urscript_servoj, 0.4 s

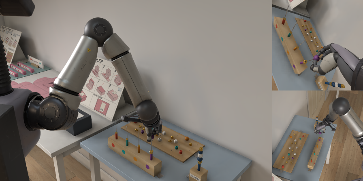R joints 149 16 -66 133 -79 49 41, 276 -428 147, 0 1 -100, 97 -23 -1, 8, tips 14 24 90, 15 52 92, 6 37 59, -8 34 53. Torso joints 786. Base. Camera -625 -527 764, 90 16 -41, 17 -99 -1
servoj([2.6031, 0.2773, -1.1523, 2.3131, -1.3788, 0.8533, 0.7203])
rq_move(231)
set_thumb([0.014, 0.024, 0.090])
set_index([0.015, 0.052, 0.092])
set_middle([0.006, 0.037, 0.059])
set_ring([-0.008, 0.034, 0.053])
set_torso([0.786])
set_base([0.000, 0.000, 0.0000])

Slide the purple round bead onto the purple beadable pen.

servoj([2.5402, 0.3849, -1.0912, 2.2902, -1.2564, 0.8534, 0.5834])
rq_move(236)
set_thumb([0.014, 0.025, 0.090])
set_index([0.015, 0.049, 0.091])
set_middle([0.005, 0.037, 0.060])
set_base([0.000, 0.000, -0.0001])
